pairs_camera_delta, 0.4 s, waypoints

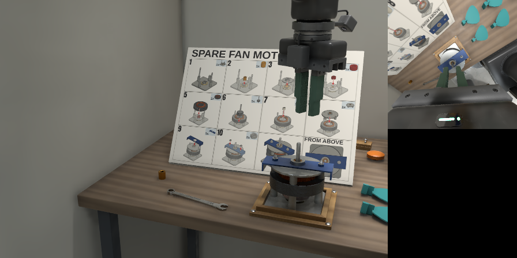R 206 -39 742, 2 95 30, 59 23 -77, 18. Base. Camera 383, -2 -95 -30

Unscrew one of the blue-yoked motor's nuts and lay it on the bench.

position x=+25 y=+77 z=-4 rotation rx=+0.4 ry=+27.1 rz=+8.5 | base forward=+0 left=+0 turn_left=+0.0
